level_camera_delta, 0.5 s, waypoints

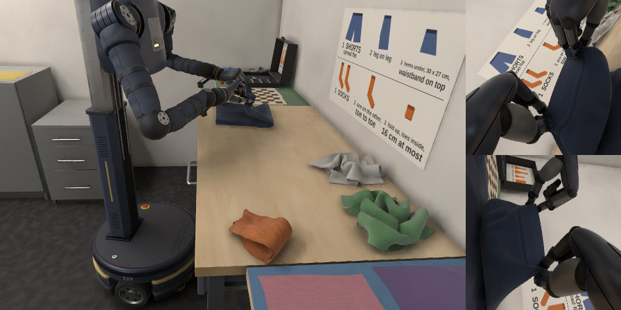R 85 369 1277, 91 38 19, 2 -47 88, 0, tips 12 37 125, 17 52 126, 6 45 63, -10 43 56, -22 42 51. L 72 364 1413, 77 63 -8, -45 63 63, 0, tips 12 -37 124, 17 -53 126, 7 -45 63, -10 -43 56, -22 -41 51. Base. Camera 624, 2 45 89, 100 -4 0

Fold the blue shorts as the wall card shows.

R454528495500501497500t507531486i506468483m500500500r499500500l500500500 L449530496501500495500t507470486i506533483m500500501r500500500l500500500 B500500500
